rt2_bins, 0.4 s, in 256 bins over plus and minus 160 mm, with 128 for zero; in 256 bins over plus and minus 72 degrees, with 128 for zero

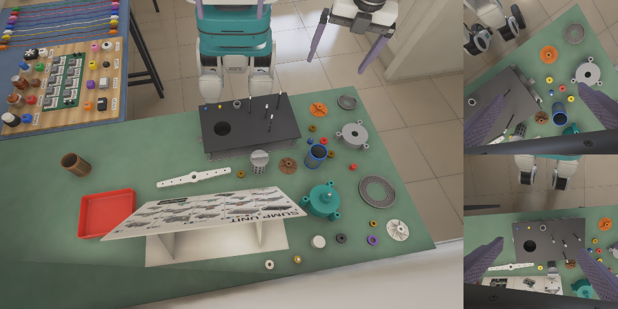R 372 14 1202, 0 0 -100, 0 100 0, 128. L 394 300 1075, -2 -6 -100, 24 97 -6, 128. Base. Camera 931 61 1572, -44 -5 -90, -5 100 -3

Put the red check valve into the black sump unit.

0 128 128 128 128 128 128 0 131 129 132 133 127 128 0 128 128 128
